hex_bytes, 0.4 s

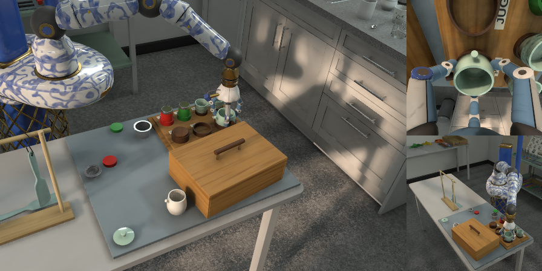R 140 911 1204, 1 100 0, 0 0 100, 69, tips 0 -43 146, 36 21 146, -38 22 147. Base. Camera 979, 4 64 77, 100 -6 0

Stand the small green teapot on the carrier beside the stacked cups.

8088077D38008008007708007658198A786281F75387A820800800800
